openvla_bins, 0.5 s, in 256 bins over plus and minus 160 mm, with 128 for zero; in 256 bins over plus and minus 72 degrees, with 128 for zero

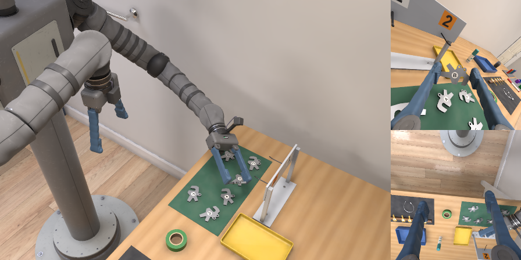R -230 1 960, -1 71 70, 34 -66 67, 124. L 128 149 1100, 29 79 -54, -84 -7 -54, 64. Camera 965, 1 -72 -70

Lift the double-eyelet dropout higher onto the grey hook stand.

128 128 128 128 128 128 255 130 122 129 115 104 116 120
